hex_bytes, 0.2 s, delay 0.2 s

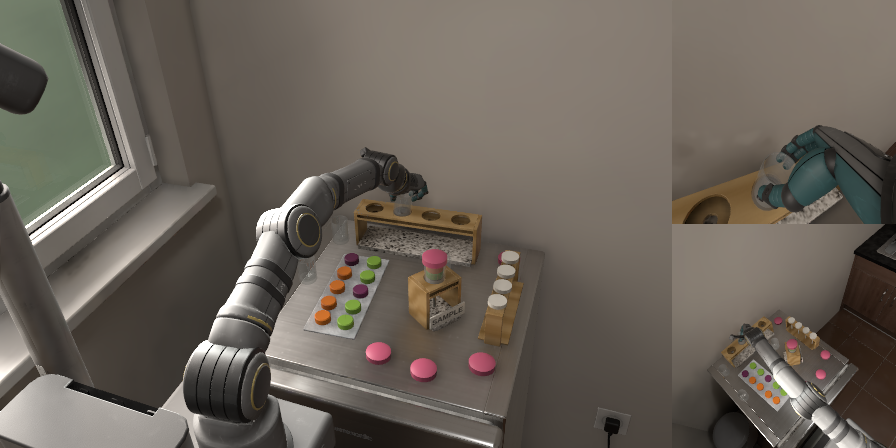R 97 762 1251, -20 85 49, 94 3 33, 34, tips 16 14 104, 18 61 105, 4 61 105. Base. Camera 906, -5 55 83, 100 8 0

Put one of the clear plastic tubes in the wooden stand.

7FE7FF81C8077CB807C2A7F38017FD800800800800800800800800800
